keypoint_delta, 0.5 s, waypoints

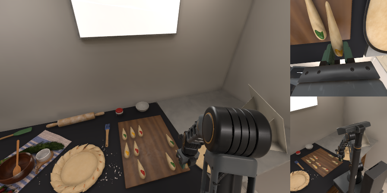R 210 667 386, -1 100 -1, 95 1 32, 27. Base. Camera 739, 0 54 84, 100 0 0

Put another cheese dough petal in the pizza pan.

R699509499504500501495500498 B500500500
